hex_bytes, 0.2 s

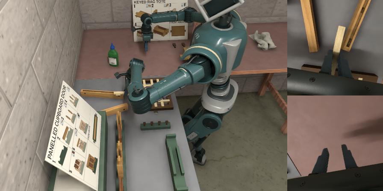R 21 931 1439, 0 100 0, -9 0 100, 32. L -95 944 1005, -31 95 4, -7 -7 100, 14. Base. Camera 1871, 0 69 72, 100 -1 0

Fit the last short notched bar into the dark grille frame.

800800800800800800B5459C84B7297D681F7FEFFB800800800
